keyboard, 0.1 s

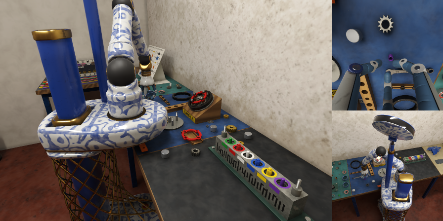R -130 440 1172, 0 100 -1, 16 1 99, 29, tips 0 -23 147, 19 11 146, -19 12 147. Base. Camera 509, -2 41 91, 100 4 0

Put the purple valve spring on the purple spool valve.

> a1 w1
